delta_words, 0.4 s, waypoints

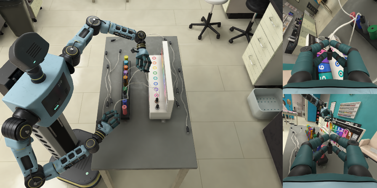R -151 1116 654, 50 -5 86, 83 -24 -50, 0, tips 18 -8 129, 19 8 130, -19 12 131, -19 -13 131. L 16 1074 954, 12 42 -90, -68 70 24, 0, tips 19 7 128, 19 -9 130, -19 -12 131, -19 12 131. Base. Camera 1306, 0 82 58, 100 0 0

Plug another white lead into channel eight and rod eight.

R left 18 down 1 away 11 tipaway 10 cw 4 tipleft 7t500517491i500473483m500469481r500532481 L right 1 down 19 away 15 tipnear 4 ccw 16 tipleft 13t500485492i500526484m500530482r500468481
